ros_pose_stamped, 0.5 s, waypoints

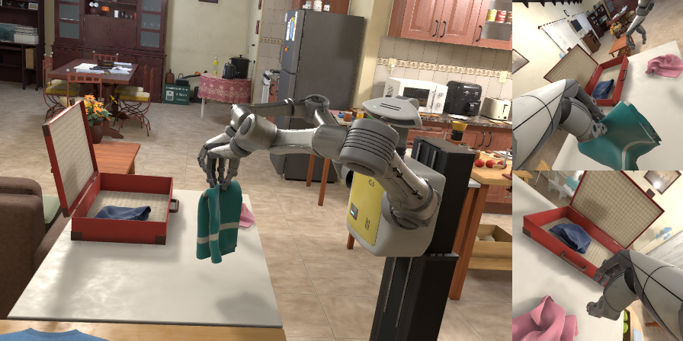R 536 -518 191, 0 0 -100, 99 -11 0, 44, tips 14 21 134, 25 81 135, 7 81 135, -11 81 131. L 593 4 306, 8 -11 -99, -55 83 -14, 5, tips 16 -34 135, 25 -53 135, 6 -56 137, -11 -53 132. Base. Camera 830 1331 762, -24 -93 -29, -97 21 11
right_pose: {position: {x: 0.5358, y: -0.5181, z: 0.1914}, orientation: {x: 0.745, y: 0.667, z: 0.000, w: 0.001}}
right_gripper: {position: 0.0436}
right_thumb: {thumb_x: 0.0137, thumb_y: 0.0210, thumb_z: 0.1339}
right_index: {index_x: 0.0250, index_y: 0.0809, index_z: 0.1353}
right_middle: {middle_x: 0.0069, middle_y: 0.0806, middle_z: 0.1353}
right_ring: {ring_x: -0.0111, ring_y: 0.0810, ring_z: 0.1312}
left_pose: {position: {x: 0.5929, y: 0.0044, z: 0.3057}, orientation: {x: -0.288, y: 0.955, z: -0.065, w: 0.021}}
left_gripper: {position: 0.0046}
left_thumb: {thumb_x: 0.0157, thumb_y: -0.0336, thumb_z: 0.1349}
left_index: {index_x: 0.0245, index_y: -0.0532, index_z: 0.1353}
left_middle: {middle_x: 0.0064, middle_y: -0.0556, middle_z: 0.1374}
left_ring: {ring_x: -0.0111, ring_y: -0.0526, ring_z: 0.1321}
base: {forward: 0.0000, left: 0.0000, turn_left: 0.000}

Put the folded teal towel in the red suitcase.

right_pose: {position: {x: 0.5358, y: -0.5184, z: 0.1914}, orientation: {x: 0.745, y: 0.667, z: 0.000, w: 0.001}}
right_gripper: {position: 0.0432}
right_thumb: {thumb_x: 0.0140, thumb_y: 0.0208, thumb_z: 0.1339}
right_index: {index_x: 0.0250, index_y: 0.0810, index_z: 0.1353}
right_middle: {middle_x: 0.0068, middle_y: 0.0800, middle_z: 0.1352}
right_ring: {ring_x: -0.0111, ring_y: 0.0816, ring_z: 0.1312}
left_pose: {position: {x: 0.6179, y: 0.0153, z: 0.3200}, orientation: {x: -0.444, y: 0.893, z: -0.063, w: 0.033}}
left_gripper: {position: 0.0000}
left_thumb: {thumb_x: 0.0187, thumb_y: -0.0597, thumb_z: 0.1259}
left_index: {index_x: 0.0218, index_y: -0.0404, index_z: 0.1299}
left_middle: {middle_x: 0.0063, middle_y: -0.0455, middle_z: 0.1325}
left_ring: {ring_x: -0.0111, ring_y: -0.0518, ring_z: 0.1315}
